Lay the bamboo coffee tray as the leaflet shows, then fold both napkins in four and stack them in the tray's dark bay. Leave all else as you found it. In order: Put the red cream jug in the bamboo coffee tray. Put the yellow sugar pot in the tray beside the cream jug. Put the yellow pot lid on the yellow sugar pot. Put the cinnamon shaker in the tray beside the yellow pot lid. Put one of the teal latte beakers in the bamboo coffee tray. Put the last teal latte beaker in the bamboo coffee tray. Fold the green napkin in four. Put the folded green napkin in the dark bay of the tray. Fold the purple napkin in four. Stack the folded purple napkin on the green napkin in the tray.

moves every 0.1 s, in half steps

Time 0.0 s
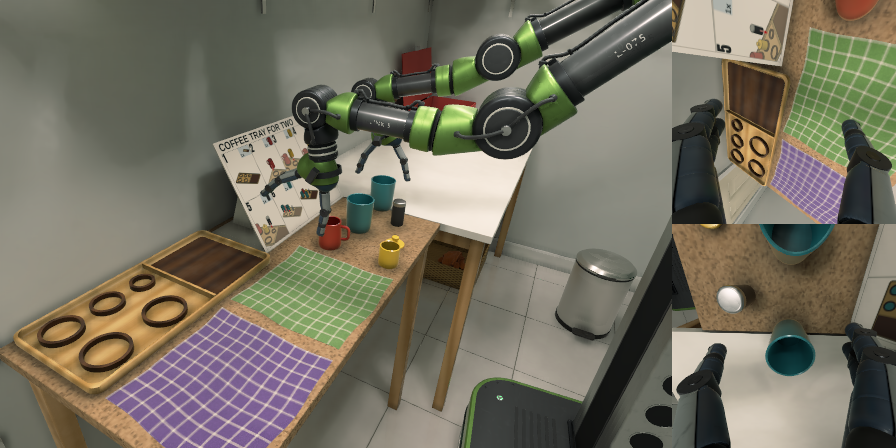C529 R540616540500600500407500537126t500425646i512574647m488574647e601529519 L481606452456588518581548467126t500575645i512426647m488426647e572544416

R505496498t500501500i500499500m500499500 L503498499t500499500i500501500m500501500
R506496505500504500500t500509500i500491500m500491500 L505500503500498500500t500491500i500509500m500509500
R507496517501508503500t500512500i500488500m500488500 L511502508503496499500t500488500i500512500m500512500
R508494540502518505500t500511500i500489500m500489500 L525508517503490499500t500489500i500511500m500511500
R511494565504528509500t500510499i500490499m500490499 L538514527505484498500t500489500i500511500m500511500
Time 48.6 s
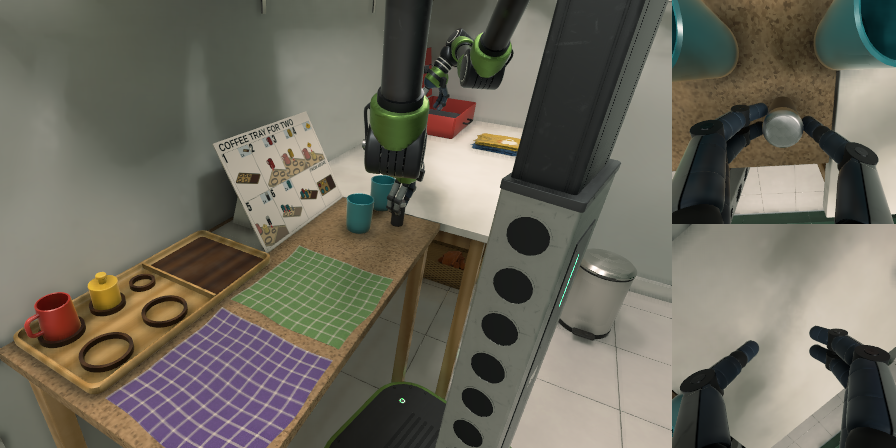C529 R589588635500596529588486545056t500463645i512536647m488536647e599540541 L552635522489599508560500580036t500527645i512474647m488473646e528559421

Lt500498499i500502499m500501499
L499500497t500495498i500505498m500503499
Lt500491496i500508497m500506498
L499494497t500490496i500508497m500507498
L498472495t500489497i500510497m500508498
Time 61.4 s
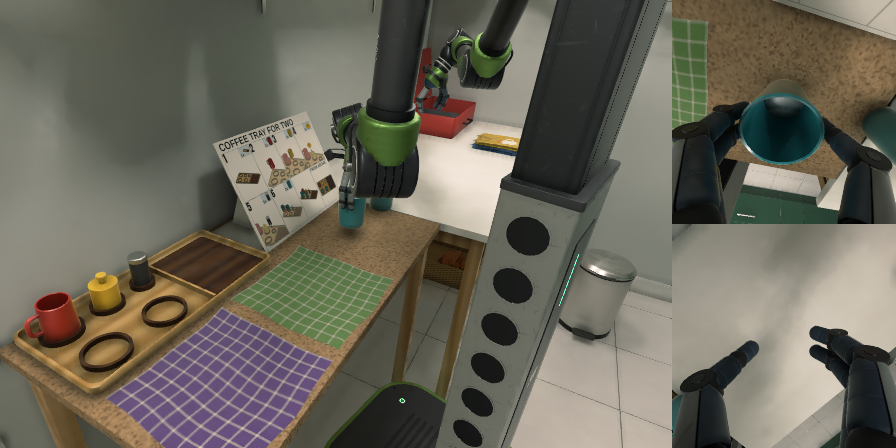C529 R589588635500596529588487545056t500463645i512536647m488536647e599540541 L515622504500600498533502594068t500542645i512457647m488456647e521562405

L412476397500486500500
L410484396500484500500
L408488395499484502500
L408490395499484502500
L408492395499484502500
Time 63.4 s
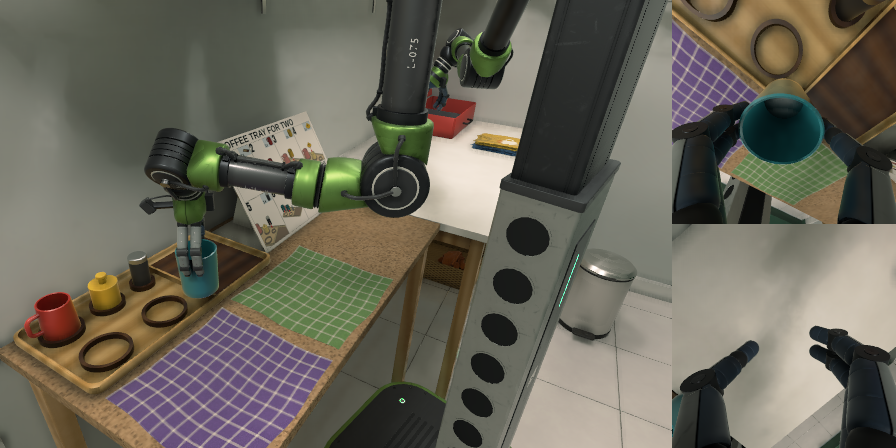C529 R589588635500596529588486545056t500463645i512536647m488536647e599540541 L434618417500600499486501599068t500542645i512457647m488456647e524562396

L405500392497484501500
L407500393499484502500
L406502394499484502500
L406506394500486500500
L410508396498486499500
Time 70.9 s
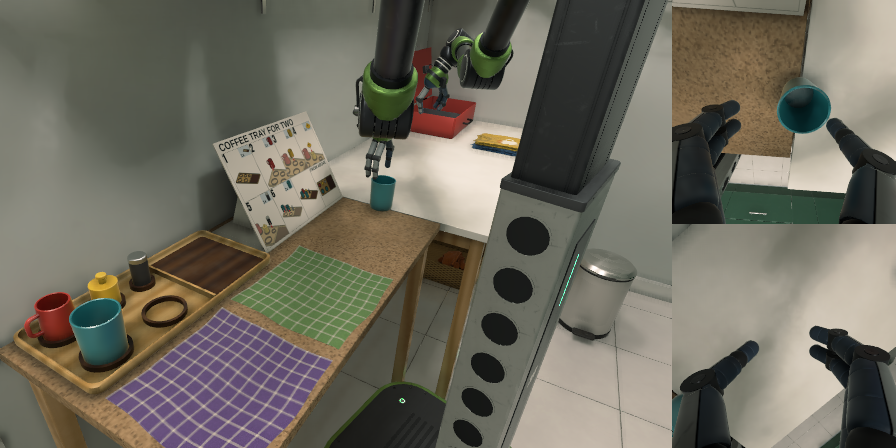C529 R589588635500596529588486545056t500463645i512536647m488536647e599540540 L539615546498600497551503586096t500557646i512444647m488444647e525548447

L525508529503504499500
hold
hold
hold
hold
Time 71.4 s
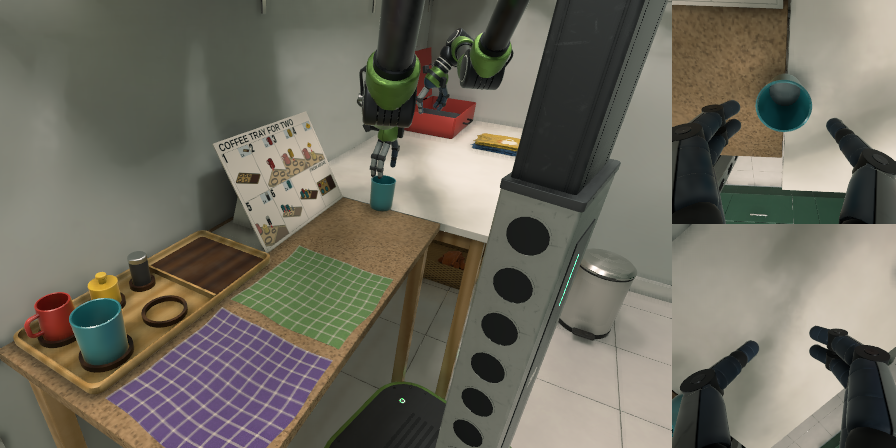C529 R589588635500596529588486545056t500463645i512536647m488536647e599540540 L543616550499600498553502585096t500557646i512444647m488444647e527544451

L499516497
L499536497
L500552496
L500556496
L500554496
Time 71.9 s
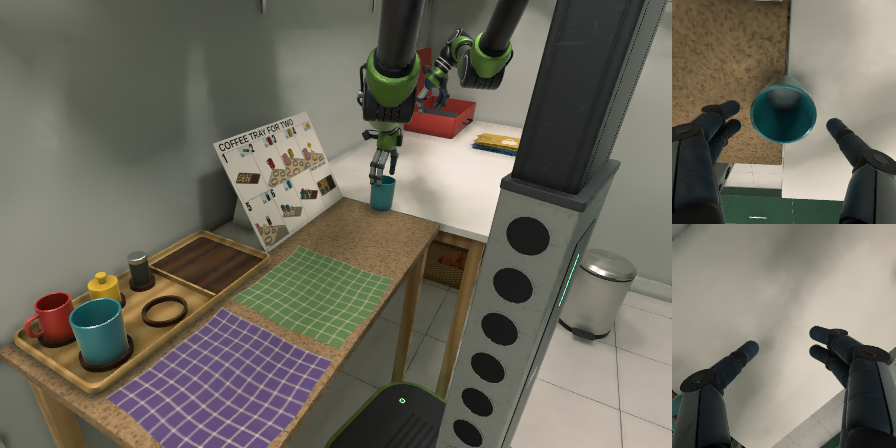C529 R589588635500596529588486545056t500463645i512536647m488536647e599540540 L543624550499600498553502585096t500557646i512444647m488444647e527543453

L499546497
L500530496
hold
L500502496
Lt500496500i500503500m500502500
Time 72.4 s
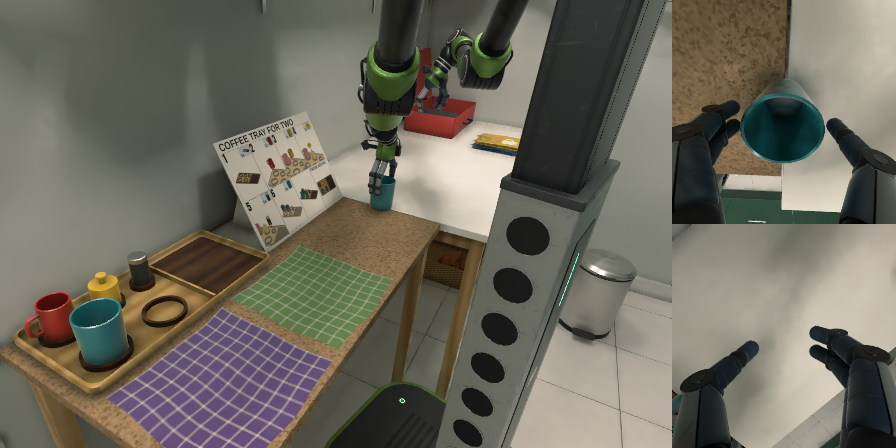C529 R589588635500596529588486545056t500463645i512536647m488536647e599540540 L543630550499600498553502585096t500557646i512444647m488444647e527540456

Lt500489500i500511500m500510500
Lt500489500
Lt500489500i500511500m500510500
Lt500489500i500511500m500511500
Lt500490500i500510500m500511500
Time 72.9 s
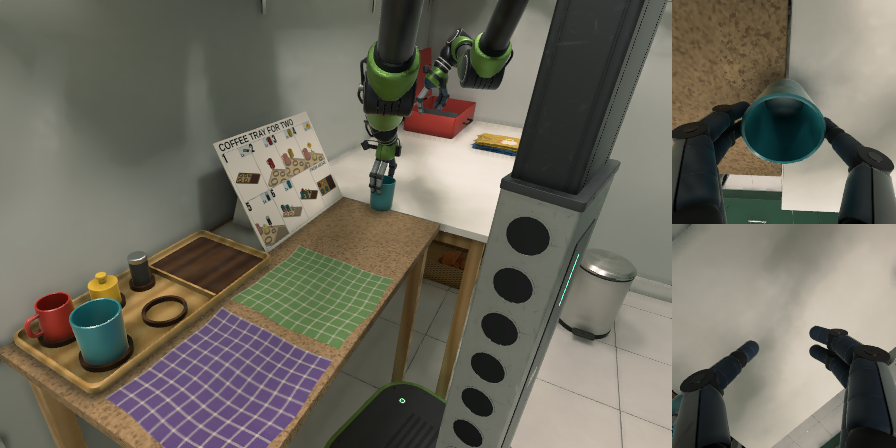C529 R589588635500596529588486545056t500463645i512536647m488536647e599540540 L542630550499600498553502585071t500544646i512457647m488456647e527541456

Lt500499500i500501500m500500499
Lt500494499i500505499m500502499
Lt500488498i500509499m500506499
Lt500486498i500510499m500508500
L500494496t500485498i500513498m500510499
L495474488m500511499
L488452476500498500500
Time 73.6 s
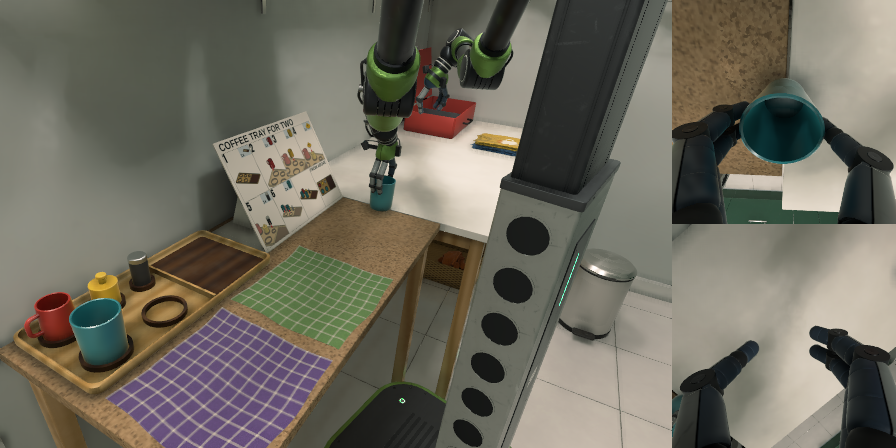C529 R589588635500596529588486545056t500463645i512536647m488536647e599540540 L542630550499600498553502585068t500542645i512457646m488457647e527542455

L471444444500492500500i500513499
L454450411500488500500
L439466389500486500500
L429474381500486500500
L427484381500486500500
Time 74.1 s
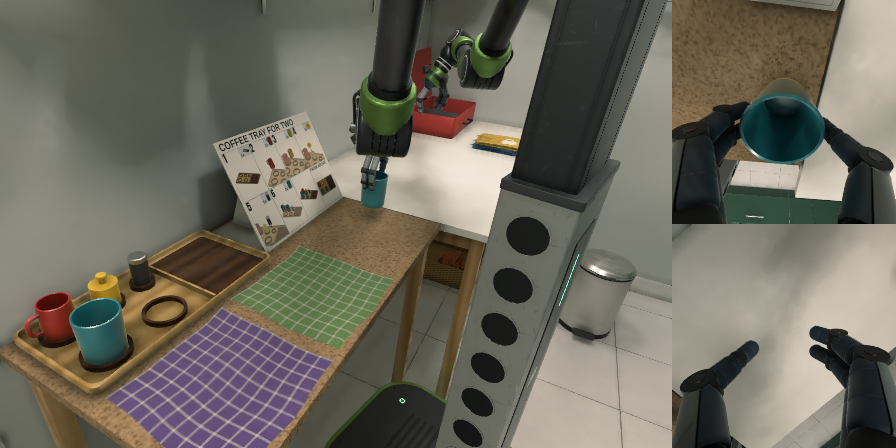C529 R589588635500596529588487545056t500463645i512536647m488536647e599540540 L534621535499600499547502588068t500542645i512457646m488457647e523555432

L424488381500486500500
L423490385499486502500
L420492386497486501500
L420494386497484501500
L418494385500484500500
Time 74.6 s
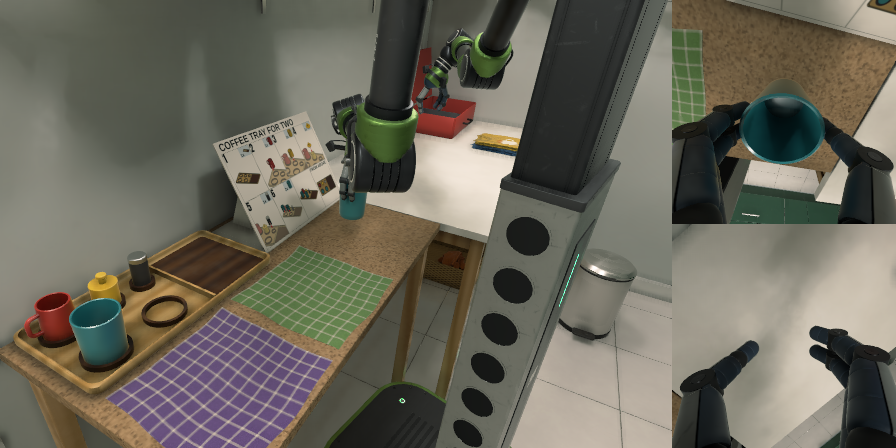C529 R589588635500596529588487545056t500463645i512536647m488536647e599540541 L515619509499600498537502593068t500542645i512457646m488457646e520562407

L417494387500484500500
L416494388499486502500
L414496392499486502500
L413496391499486502500
L412496393500484500500
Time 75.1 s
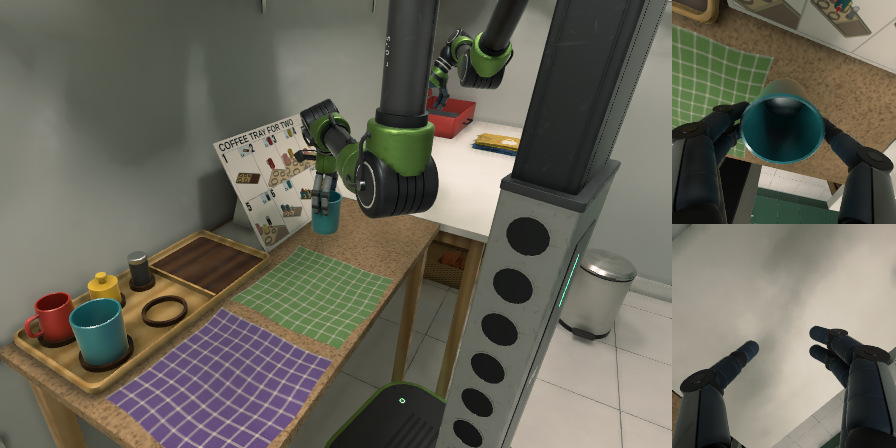C529 R589588635500596529588487545056t500463645i512536647m488536647e599540541 L497618485500600499526501597068t500542645i512457646m488457646e525562388

L412496393499484502500
L409498394499484502500
L408498395497486501500
L405498396497486501500
L405498396499486502500
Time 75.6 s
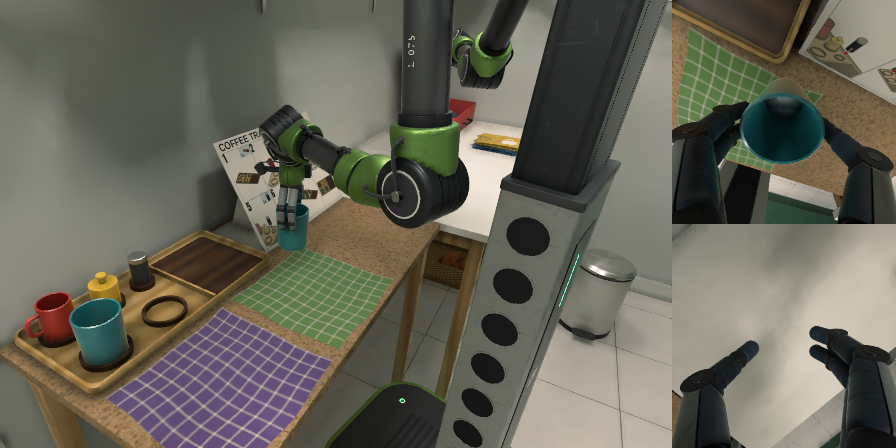C529 R589588635500596529588487545056t500463645i512536647m488536647e599540541 L477617463500600499515501599068t500542645i512457646m488457647e534561383

L404500398499484502500
L404500400499484502500
L401500401497486501500
L399500400497486501500
L398500401499486502500
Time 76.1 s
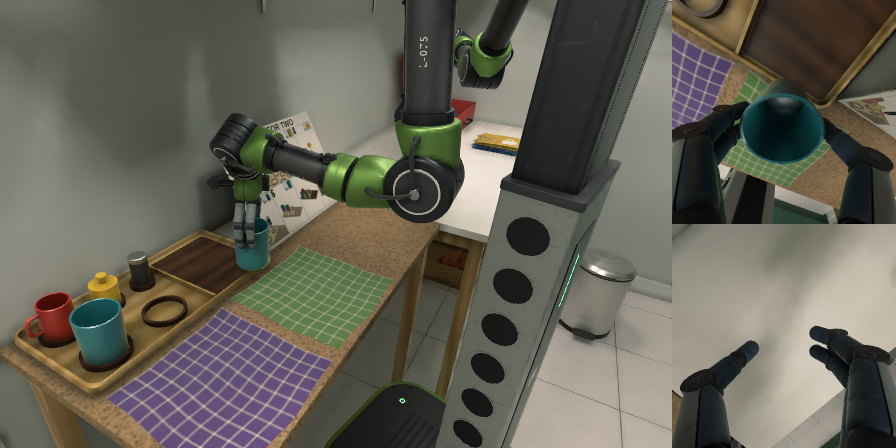C529 R589588635500596529588487545056t500463645i512536647m488536647e599540541 L459617444500600499505501600068t500542645i512457646m488457646e535561391

L395502402499484502500
L394502404499484502500
L394504406497486501500
L393506408498486499500
L394508413498486499500
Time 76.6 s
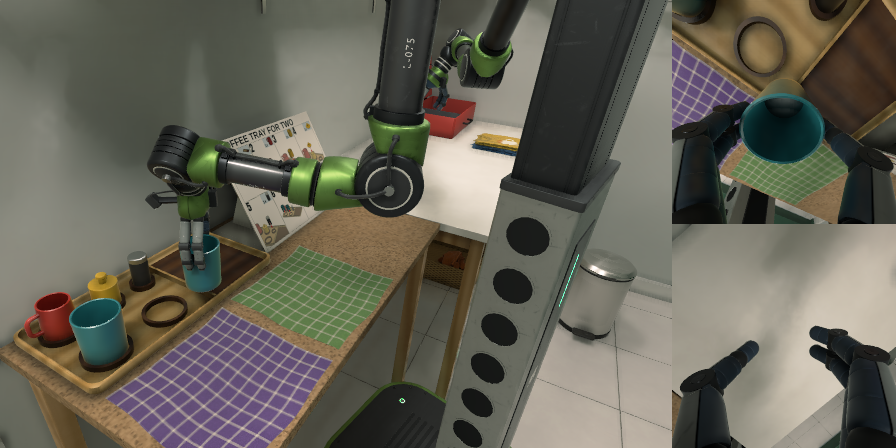C529 R589588635500596529588487545056t500463645i512536647m488536647e599540541 L434618423500600499493501600068t500542645i512457646m488457646e521562396

L406512426499488502500
L425516440499490502500
L454512462
hold
hold
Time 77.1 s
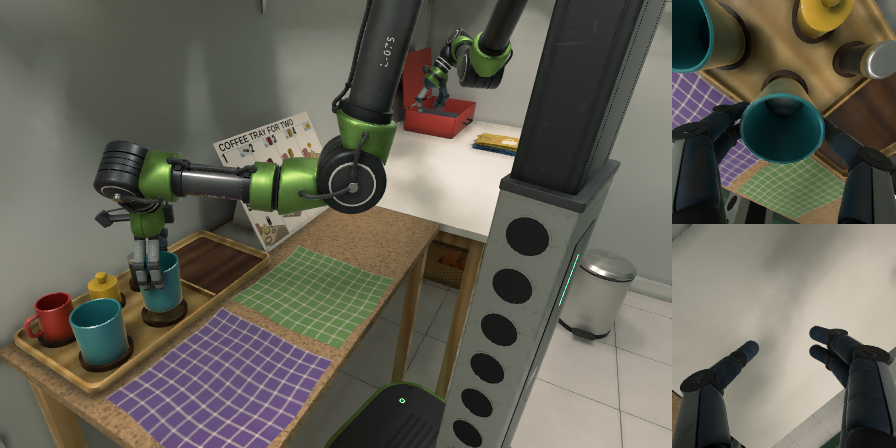C529 R589588635500596529588486545056t500463645i512536647m488536647e599540541 L419621412501600499486501599068t500542645i512457646m488457647e508561396

hold
hold
hold
hold
L500510500
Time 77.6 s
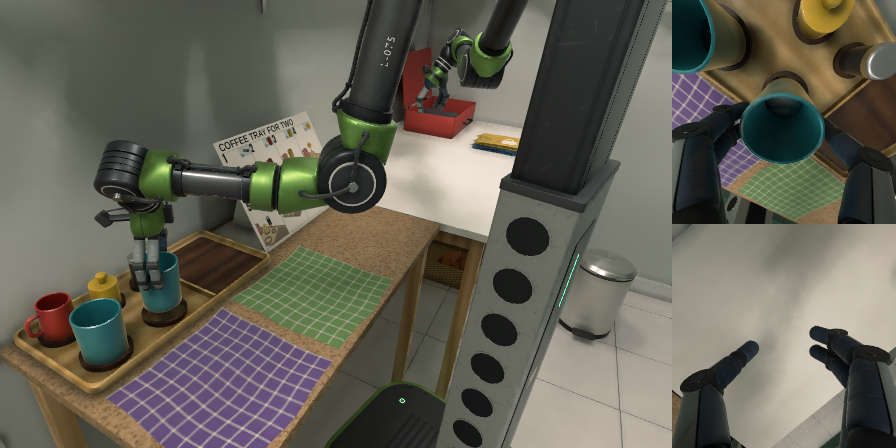C529 R589588635500596529588486545056t500463645i512536647m488536647e599540541 L419621412500600498486502599068t500542645i512457646m488457646e508561396

L500520500
L500526500
L501526498
L501526498
L499522497
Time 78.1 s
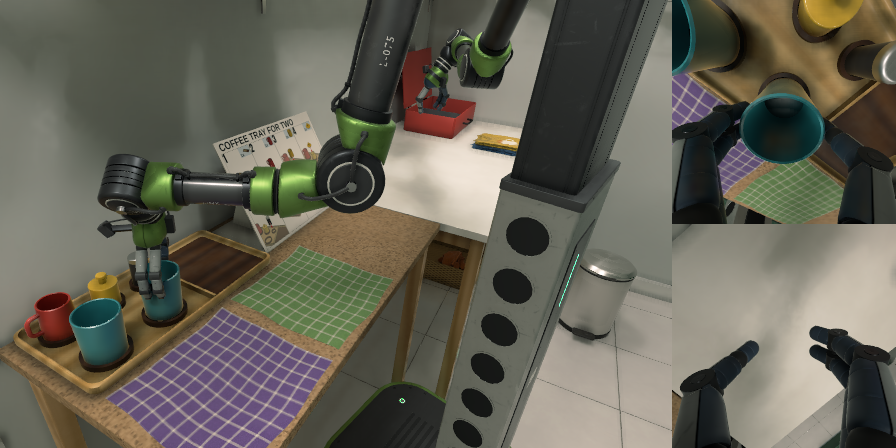C529 R589588635500596529588486545056t500463645i512536647m488536647e599540541 L419627412500600498486502599068t500542645i512457646m488457646e507561396

L501514498
L501506498
hold
hold
R487506468498502499500i500499500m500499500 L501502498t500489499i500510499m500508499
R473516440496504500500 L501496498t500496500i500503500m500503500
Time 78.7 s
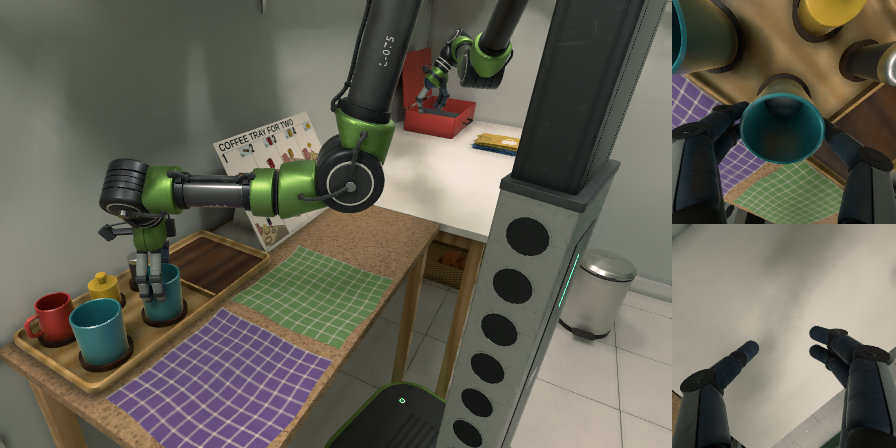C529 R589588635500596529588486545056t500463645i512536647m488536647e598540540 L419628412500600498486502599068t500542645i512457646m488457646e507561396

R459526411496506500500 L501474498t500501500i500499500m500499500
R452530398496508500500 L503446499t500502500i500498500m500498500
R448534389493508501500 L513426509500506500500t500503500i500497500m500497500
R447536386493508501500 L532424526500514500500t500497500i500502500m500502500
R447536386491508500500 L561442548500528500500t500491500i500507500m500507500
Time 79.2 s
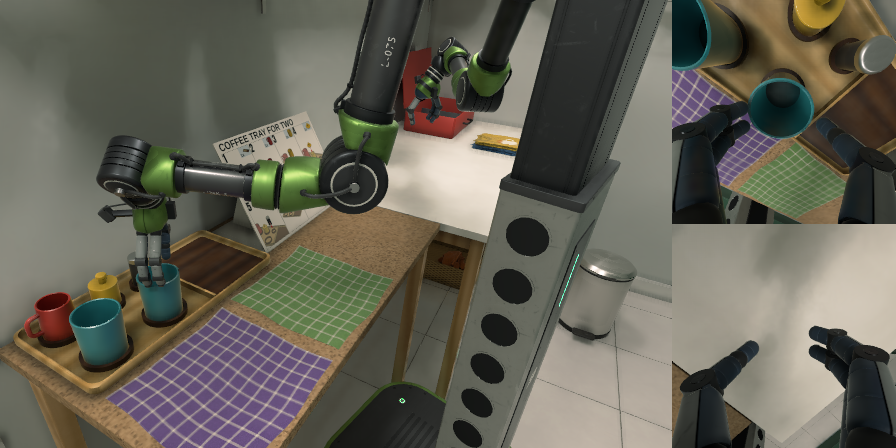C529 R578595613501597525591488540055t500463645i512535647m488535647e594553521 L421618414500600498489502599074t500545645i512454646m488455646e510562396

R448538387491510500500 L586468565501538498500t500486499i500511500m500511500
R448536387493510501500 L601488574501546498500t500498500i500503500m500503500
R447536386492510503500 L608500575501548498500t500499500i500505500m500504500
R447536386492508503500 L610508571501548498500
R447536386492508503500 L611512567501548498500
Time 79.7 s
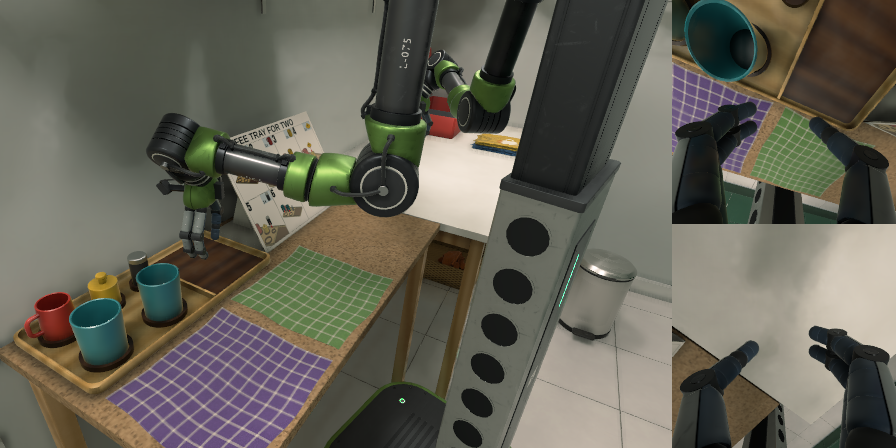C529 R567603589503598519593491534055t500463645i512535647m488535647e592560500 L442615429499600498521502598057t500537645i512463647m488463646e523562396

R447538386493508501500 L613514564503548499500
R447538386493508501500 L617516561503548499500
R447536386492508503500 L619518558503548499500
R447536386492510503500 L618520555501548498500
R448536387492510503500 L620520552501548498500
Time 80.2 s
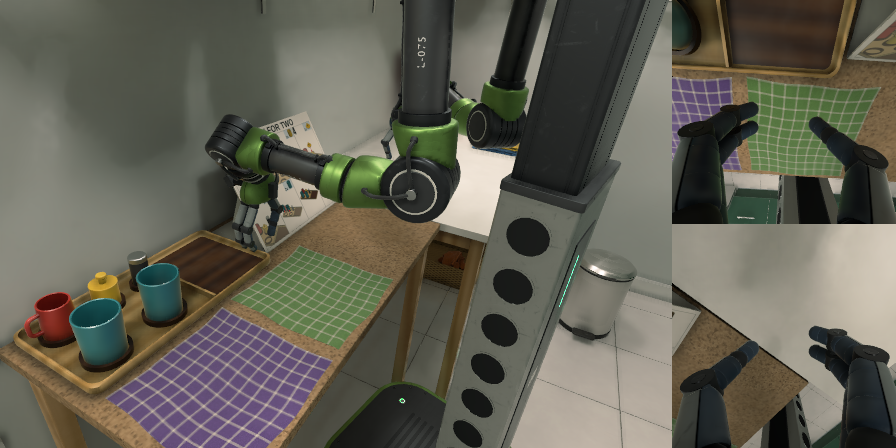C529 R556610568503599514595493529055t500463645i512535647m488535647e594562480 L464618441499600498551502586055t500537645i512464647m488464647e535561390

R448536387492510503500 L621520550501548498500
R447536386492508503500 L623522546503548499500
R448538384492508503500 L622522543503548499500
R449538385494508503500 L625522541503548499500
R448538387494510503500 L626522539502548496500
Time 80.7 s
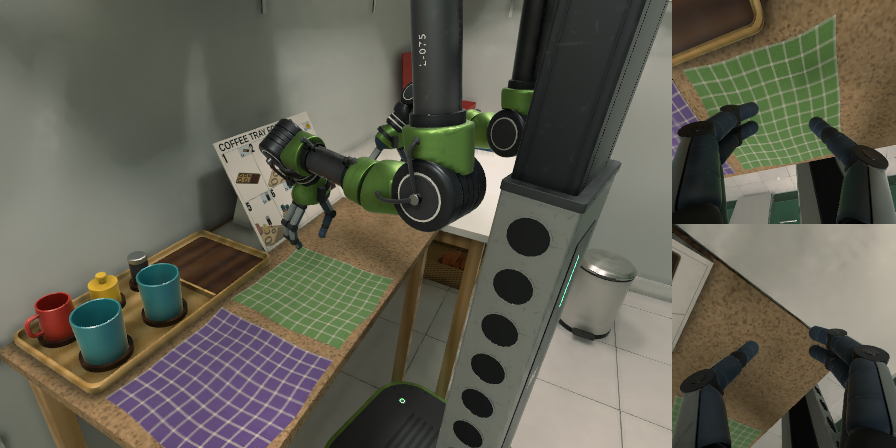C529 R543619541503600508597495522055t500463645i512535647m488535647e602561466 L492623452498600499580503560055t500537645i512464647m488464647e538559379

R448536387493510505500 L628524536502548496500
R448536387491510504500 L627524533502548496500
R448538387491508504500 L630526528501550498500
R448536392492508503500 L629528525501548498500
R455532404494508503500 L612530518501540498500
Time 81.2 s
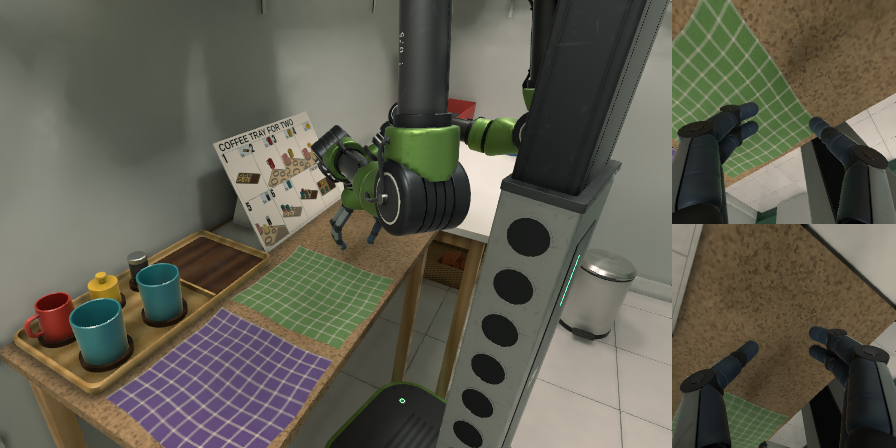C529 R531627517502600503599497516055t500463645i512535647m488535647e613559464 L520628458498600499596502527055t500537645i512464647m488464647e529559373

R463524424495506504500 L591530512502532496500
R478516452496504503500 L555522506
L528512503
L509504500501502498500
R501500498499500502500
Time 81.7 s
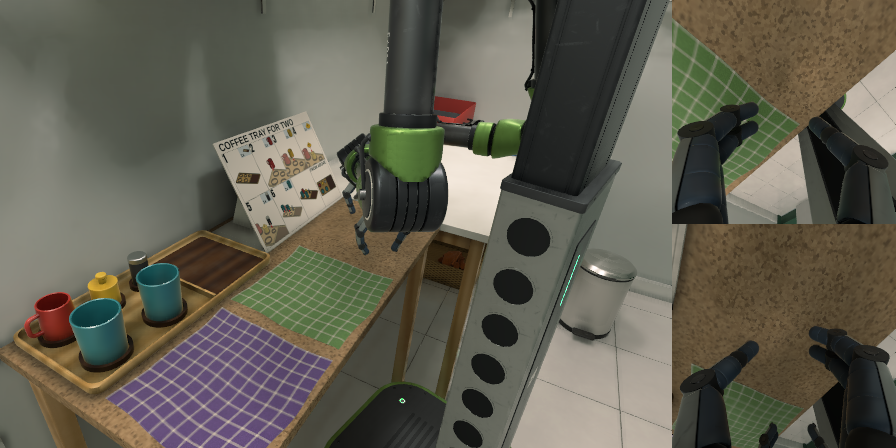C529 R526631507501600500599499513055t500463645i512535647m488535647e616559467 L532632460499600500599501513055t500537645i512464647m488464647e524560373

hold
hold
hold
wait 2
R499502502 L502500501
hold
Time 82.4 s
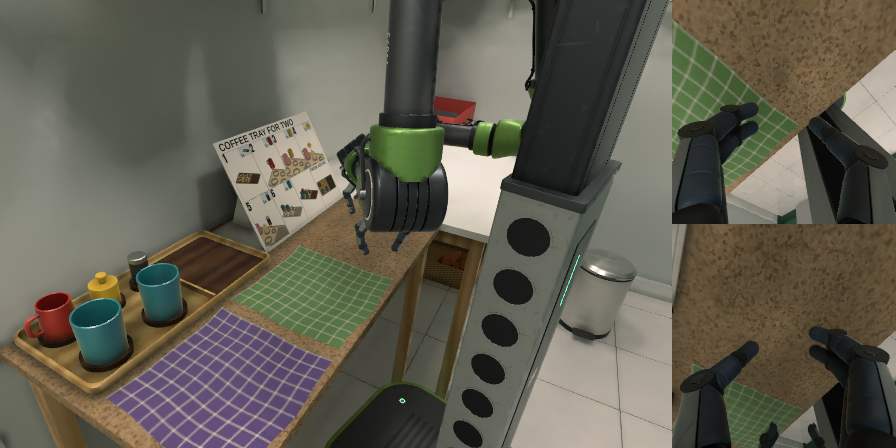C529 R526631507501600500599499513055t500463645i512535647m488535647e616559466 L532632460499600500599501513055t500537645i512464647m488464647e524560374

hold
hold
hold
B501500505
B501499514
B501498524
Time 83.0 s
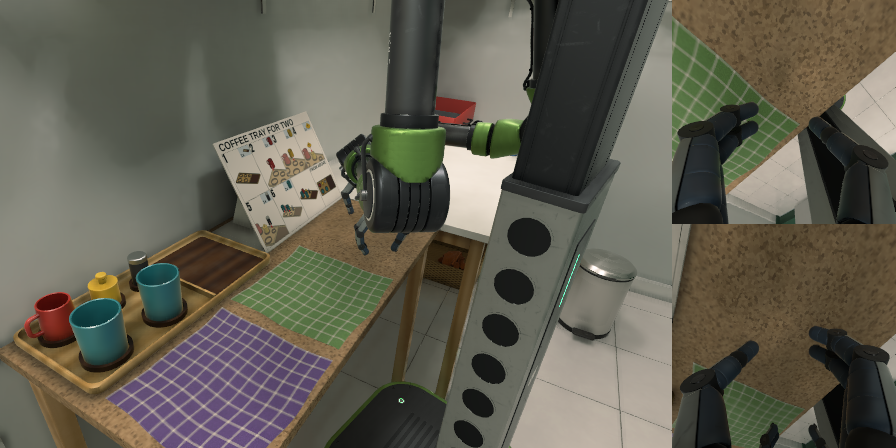C529 R524631507501600500599499515055t500463645i512535647m488535647e615559468 L531632460499600500599501515055t500537645i512464647m488464647e525560373

B502497534
B503496543
B503495552
B503494559
B503494566
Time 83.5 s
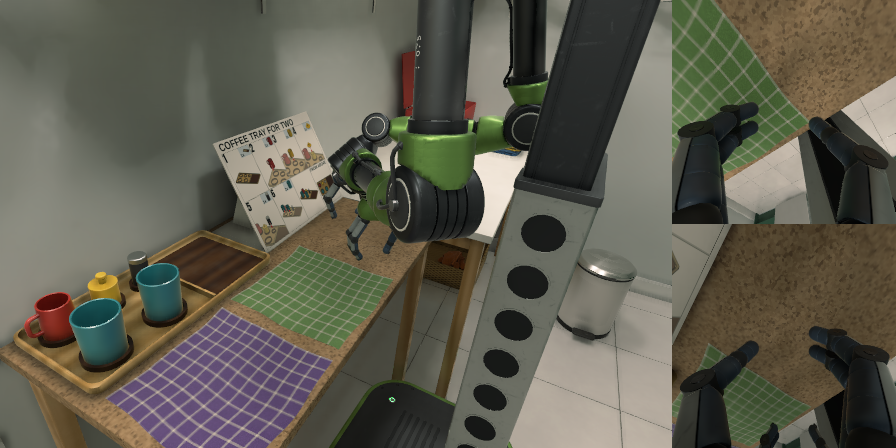C529 R511631500501600500595499532055t500463645i512535647m488535647e607559477 L526632455499600500595501532055t500537645i512464647m488464647e535560368

B503494571
B504493575
B504493578
B504493580
B504493580
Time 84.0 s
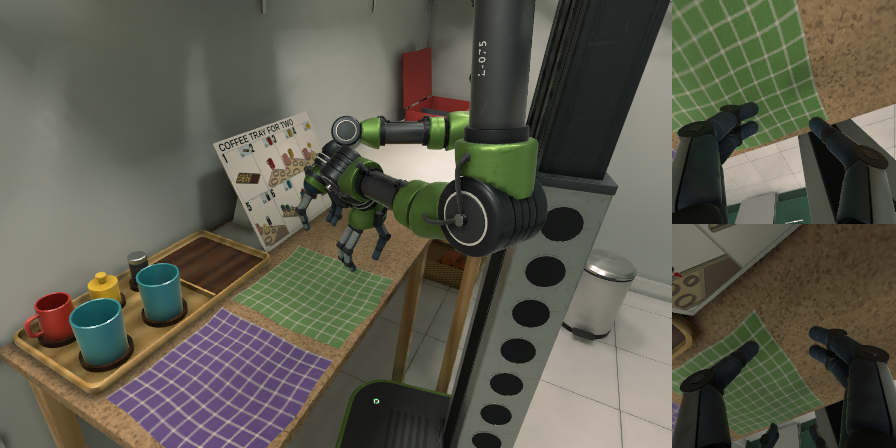C529 R493631483500600500582499557055t500463645i512535647m488535647e592559489 L520632444499600500582501557055t500537645i512464647m488464647e553560364

B504492578
B504493576
B504493572
B504494567
B503494561
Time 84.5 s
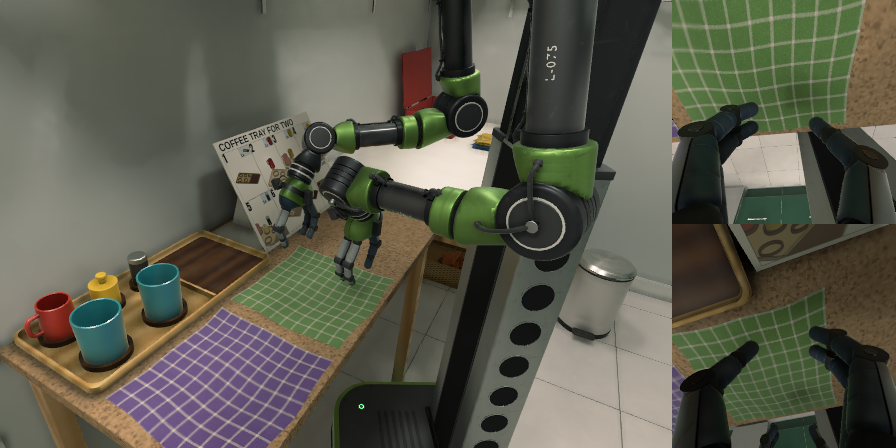C529 R481631465500600501565499576055t500463645i512535647m488535647e574559496 L518632434499600499564501576055t500537645i512464647m488464647e571560365

B502495555
B502496546
B502497537
B502497528
B501498518
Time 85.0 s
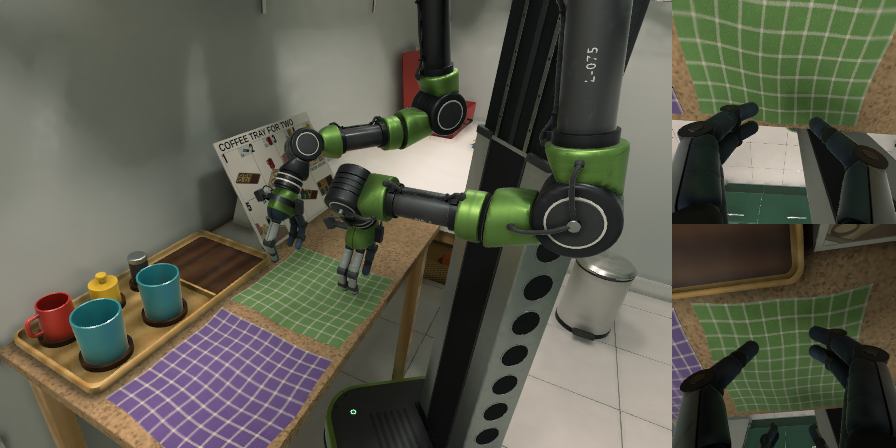C529 R476631451500600501550499587055t500463645i512535647m488535647e562559498 L517632427499600499550501587055t500537645i512464647m488464647e582560368

hold
hold
hold
hold
R496524507500502500500 L504520493500502500500
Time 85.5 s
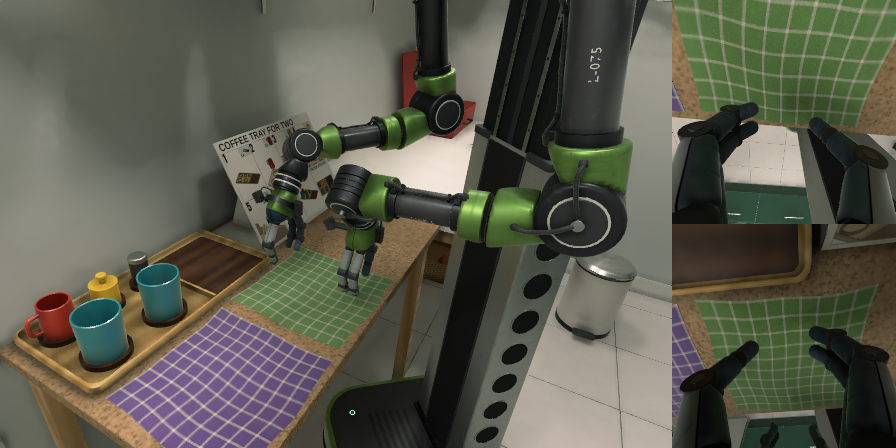C529 R476631449500600501548499588055t500463645i512535647m488535647e562559498 L517632426499600499548501588055t500537645i512464647m488464647e582560369

R491548513500504500500 L507542488500506500500
R490562515500506500500 L507556486
R491560513 L506556489500504500500
R496554507 L504550493
R500546504 L502544496500502500500
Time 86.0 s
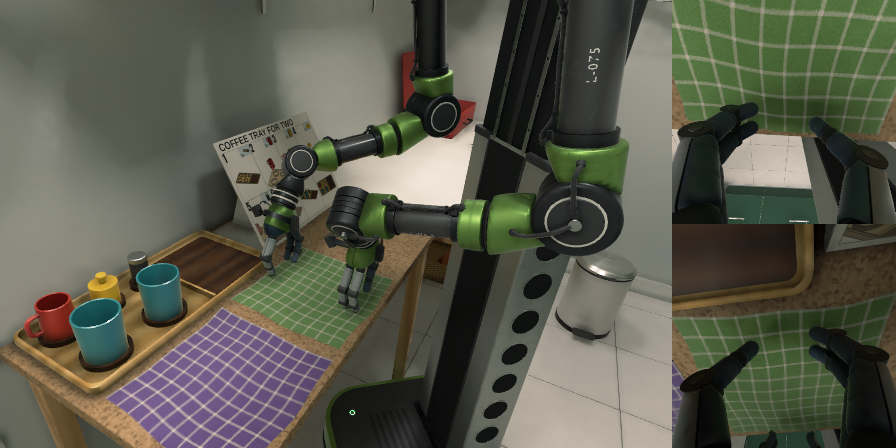C529 R474642451501600500551499586055t500463645i512535647m488535647e559560496 L518642424500600499551501586055t500537645i512464647m488464647e581560370

R501530503 L501530498
hold
R500504500 L502504501
hold
hold
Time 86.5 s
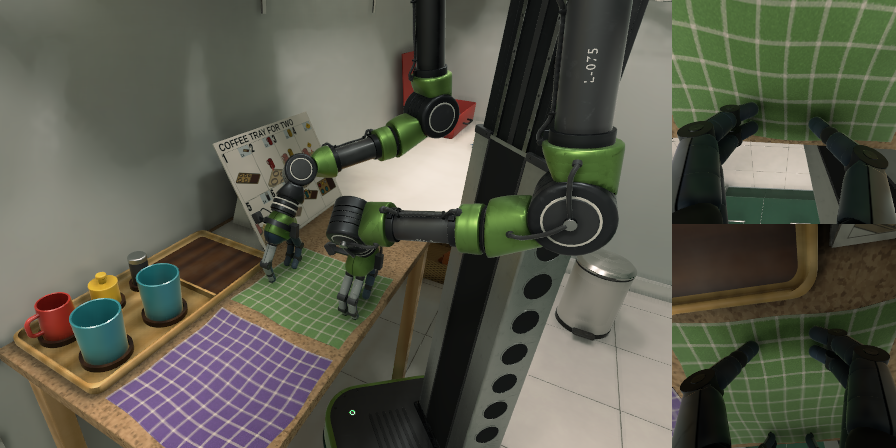C529 R474646452500600501551499586055t500463645i512535647m488535647e558560495 L518646424499600499551501586055t500536645i512464646m488464646e580560370

hold
Rt500505500i500495500m500495500 Lt500496500i500505500m500505500
hold
Lt500495500
Rt500505500i500495500m500495500 Lt500495500i500505500m500505500
Rt500505500i500495500m500495500 Li500505500m500505500
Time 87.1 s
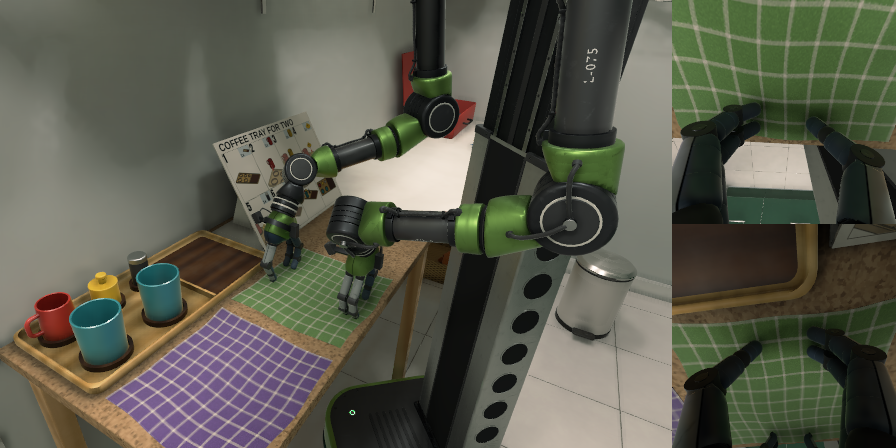C529 R474646452500600501551499586049t500467646i512533647m488533647e558560495 L518646424499600499551501586049t500533645i512467647m488466646e580560370

R501502498t500505500i500495500m500495500 Lt500495500i500505500
Rt500505500i500495500m500495500 Li500505500m500505500
Rt500505500i500495500m500495500 Lt500496500i500505500m500505500
Rt500505500i500495500m500495500 Lt500496500i500505500m500505500
R502502501t500505500i500495500m500495500 Lt500495500i500505500m500505500
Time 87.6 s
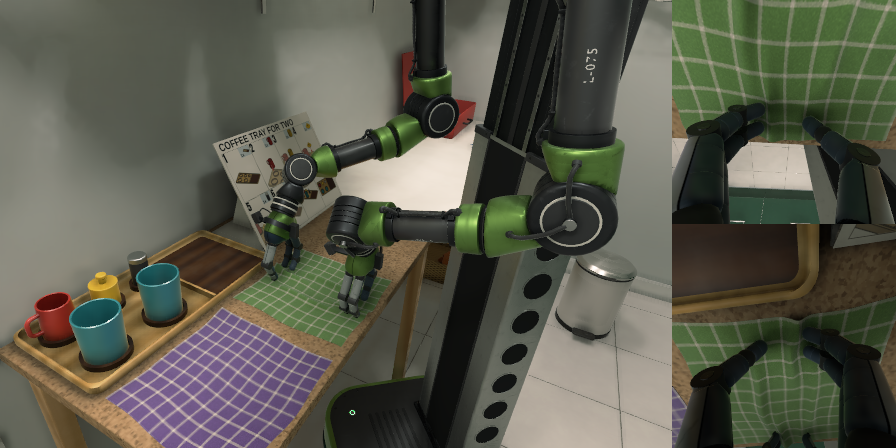C529 R474646452500600501551499586037t500473646i512528647m488528647e558560495 L518646424499600499551501586040t500529645i512472647m488471647e580560370

Rt500506500i500495500m500495500 Li500505500m500505500
Rt500506500i500494500m500494500 Lt500495500i500505500m500505500
Rt500506500i500494500m500494500 Lt500495500i500505500m500505500
Rt500506500i500494500m500494500 Lt500495500i500506500m500505500
Rt500506500i500494500m500494500 Lt500495500m500505500
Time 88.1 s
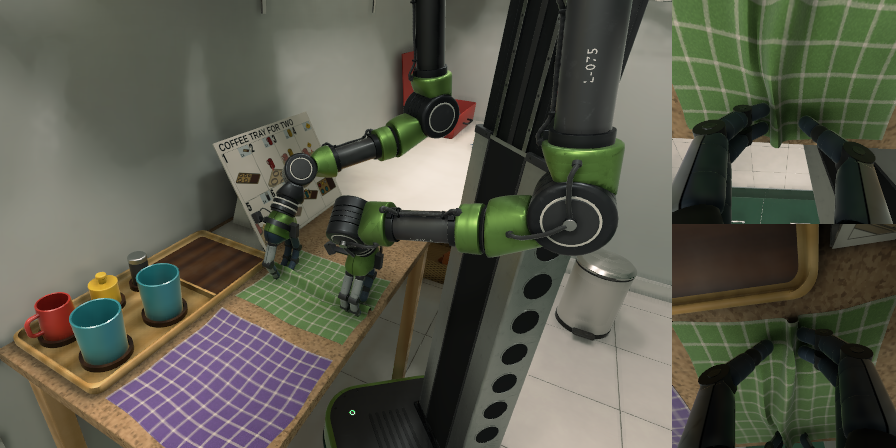C529 R474646452500600501551499586024t500480646i512522647m488522647e558560495 L518646424500600500551501586031t500525646i512477647m488476647e580560370

Rt500506500i500494500m500494500 Lt500495500i500506500m500505500
Rt500507499i500494499m500494499 Lt500494500i500506500m500506500
Rt500507499i500494499m500494499 Lt500494500i500506500m500506500
Rt500507500i500494500m500494500 Lt500493500i500506500m500506500
Rt500506500i500495500m500495500 Lt500493499i500506499m500506499
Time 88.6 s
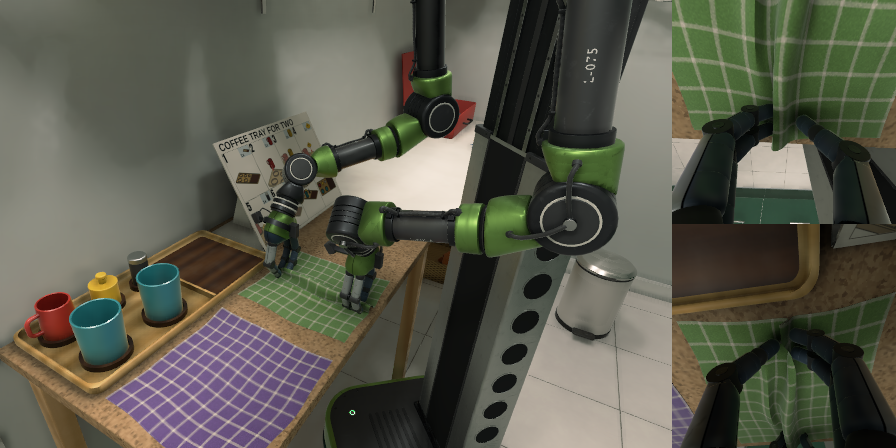C529 R474646452500600500551500586010t500487646i512513647m488514647e558560495 L518646424500600500551500586021t500522647i512484647m488484647e580560370

Rt500506499i500495500m500495500 Lt500492499i500506500m500506500
Rt500508499i500495500m500495500 Lt500492499i500506500m500505500
Rt500507499i500495500m500495500 Lt500492499i500505500m500505500
Rt500506500i500495500m500495500 Lt500492499i500506500m500505500
Rt500506500i500494500m500494500 Lt500493499i500506500m500505500
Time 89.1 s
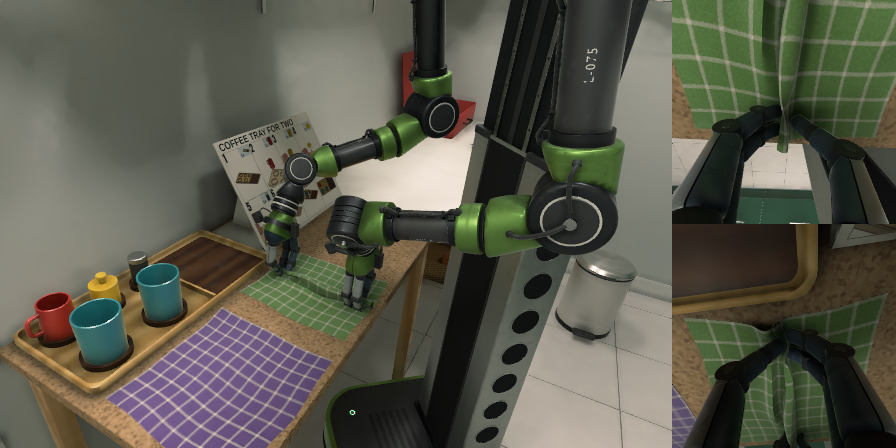C529 R474646452500600500551500586000t500493646i512509647m488508647e558560495 L518646424500600500551500586007t500516646i512492647m488491647e580560370

Ri500493499m500494499 Lt500493499i500506500m500505500
Rt500502499i500492499m500493499 Lt500493499i500507499m500506499
Rt500507497i500494498m500494498 Lt500495500i500501500m500506500
Rt500515492i500487494m500488495 Lt500495500m500505500
Rt500523487i500482491m500483491 Lt500496500
